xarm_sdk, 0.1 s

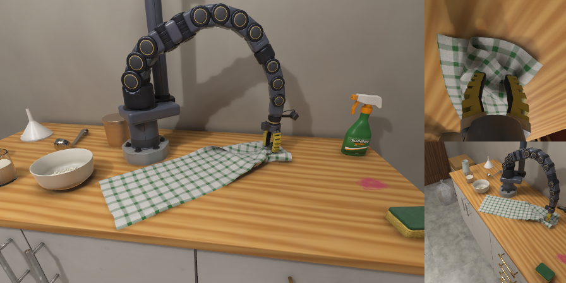R 277 367 937, 0 0 -100, 96 -29 0, 34. Camera 713 -247 1297, -71 55 -43, 61 79 0
arm.set_servo_cartesian([277.4, 366.9, 936.6, -179.8, -0.1, 73.1])
arm.set_gripper_position(332)

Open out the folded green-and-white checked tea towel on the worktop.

arm.set_servo_cartesian([274.5, 367.6, 928.6, -179.9, -0.2, 73.1])
arm.set_gripper_position(316)
